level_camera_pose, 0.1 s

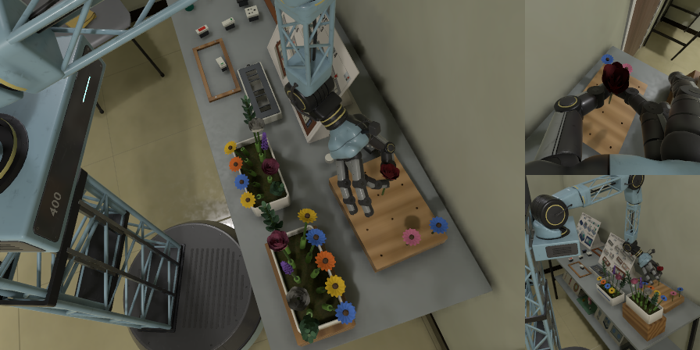R 150 886 391, 58 62 -54, -66 -4 -75, 0, tips 0 -13 175, 30 100 174, 0 10 177, -30 101 173. Camera 1094, -14 90 42, 99 16 0
R537721348558562446434496425000t500500500i500500500m500500500r500500500

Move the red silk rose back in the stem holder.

R537726352565561456446497416000t500503499m500495498
